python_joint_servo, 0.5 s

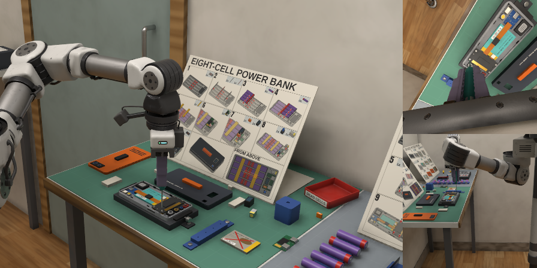R joints -60 110 72 125 63 93 -42, 596 -50 960, 0 0 -100, 45 89 0, 14. Torso joints 538. Base. Camera 132 -912 1466, 51 77 -38, 84 -53 3
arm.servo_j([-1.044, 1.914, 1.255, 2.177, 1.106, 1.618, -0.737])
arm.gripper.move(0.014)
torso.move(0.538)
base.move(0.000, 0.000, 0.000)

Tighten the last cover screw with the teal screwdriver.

arm.servo_j([-1.043, 1.930, 1.260, 2.176, 1.101, 1.609, -1.935])
arm.gripper.move(0.000)
